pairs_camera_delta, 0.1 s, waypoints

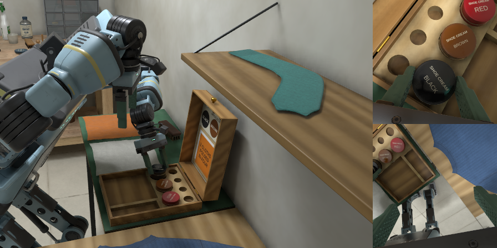R -151 -28 941, -6 89 45, -7 44 -89, 110. L -103 162 1343, 28 96 5, -76 25 -60, 58. Base. Camera 799, 6 -89 -44

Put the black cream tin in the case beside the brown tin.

R: position x=+0 y=+0 z=+0 | L: position x=+0 y=+4 z=+2 grip=-5 | base forward=+1 left=+0 turn_left=+0.0
